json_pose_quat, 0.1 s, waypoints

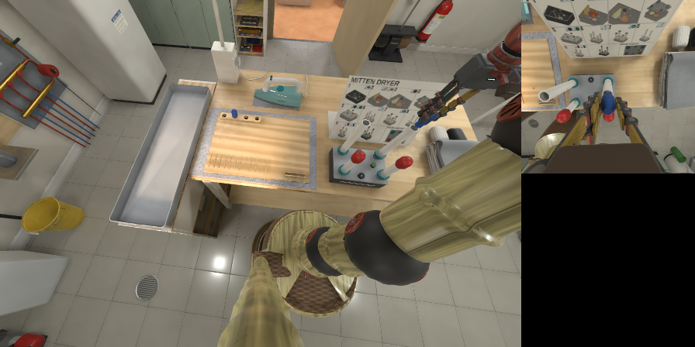R 462 -339 348, 0 0 -100, -6 -100 0, 29. Base. Camera 33 191 797, 38 2 -92, 6 -100 0
{"arm": {"position": [0.462, -0.339, 0.348], "rotation": [0.001, -1.000, 0.028, 0.001], "gripper": 0.029}, "base": [0.000, 0.000, 0.000]}

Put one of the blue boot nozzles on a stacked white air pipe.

{"arm": {"position": [0.462, -0.339, 0.333], "rotation": [-0.002, -1.000, 0.029, -0.001], "gripper": 0.000}, "base": [0.000, 0.001, 0.000]}
